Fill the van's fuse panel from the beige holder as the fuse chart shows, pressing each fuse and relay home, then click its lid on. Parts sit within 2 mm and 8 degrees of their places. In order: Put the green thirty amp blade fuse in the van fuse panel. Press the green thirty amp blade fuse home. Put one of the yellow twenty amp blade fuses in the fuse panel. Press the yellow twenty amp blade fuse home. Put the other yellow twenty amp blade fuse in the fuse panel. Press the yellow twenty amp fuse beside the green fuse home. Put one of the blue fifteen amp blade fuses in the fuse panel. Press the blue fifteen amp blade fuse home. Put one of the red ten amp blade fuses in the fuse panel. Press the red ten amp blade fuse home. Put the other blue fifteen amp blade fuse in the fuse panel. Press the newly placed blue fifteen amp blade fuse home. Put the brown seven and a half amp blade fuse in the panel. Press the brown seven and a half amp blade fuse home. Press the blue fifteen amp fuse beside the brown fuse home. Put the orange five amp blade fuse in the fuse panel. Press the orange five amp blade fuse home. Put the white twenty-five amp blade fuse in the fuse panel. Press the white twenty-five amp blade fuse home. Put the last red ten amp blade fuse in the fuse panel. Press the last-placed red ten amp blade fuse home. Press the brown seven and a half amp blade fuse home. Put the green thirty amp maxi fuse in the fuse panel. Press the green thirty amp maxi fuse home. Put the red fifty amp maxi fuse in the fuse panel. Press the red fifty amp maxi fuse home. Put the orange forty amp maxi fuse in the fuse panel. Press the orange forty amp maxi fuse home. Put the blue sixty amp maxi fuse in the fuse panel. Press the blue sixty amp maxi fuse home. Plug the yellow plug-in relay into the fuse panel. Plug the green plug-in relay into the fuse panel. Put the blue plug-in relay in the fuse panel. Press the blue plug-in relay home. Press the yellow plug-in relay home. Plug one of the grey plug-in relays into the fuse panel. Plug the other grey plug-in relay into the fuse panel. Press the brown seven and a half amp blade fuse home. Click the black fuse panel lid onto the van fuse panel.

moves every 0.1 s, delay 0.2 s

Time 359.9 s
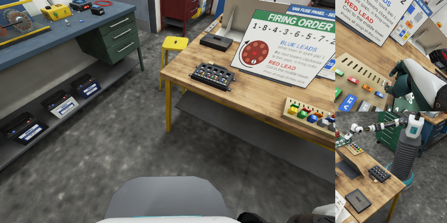C554 R685613338500600500558500581015t515526625i515568626m507544574r490540566l478539559e614576262

hold
hold
R498507499501499500500
R499516499
R498521498
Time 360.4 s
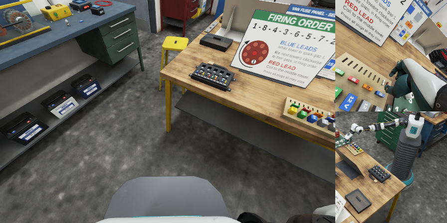C554 R685613338500600500558500581015t515526625i515568626m507544574r490540566l478539559e614577261

R499517498
R498512498
R498508498
R497504498
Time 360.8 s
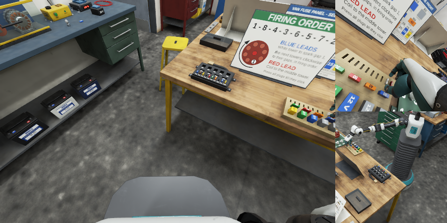C554 R685621338500600500557500582015t515526625i515568626m507544574r490540566l478539559e613579262

R498500498
hold
Rt500506500i500494500
hold
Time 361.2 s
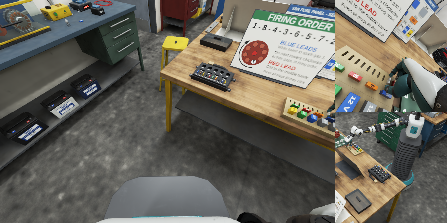C554 R685623338500600500557499582015t515526625i515568626m507544574r490540566l478539559e613580262

Rt500506500i500493500
Rt500505500i501492500
Rt500501499i501495499
Rt500506498i501492497m500500499r500500499
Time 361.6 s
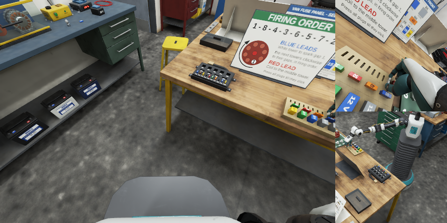C554 R685622338500600501557499582007t515531625i515563626m507544574r490540566l478539559e613580262

Rt501511496i502489495m500500497r500500497l501500498
Rt501515496i502486495
Rm500500497r500500497l501501497
Rm500500497r500500497
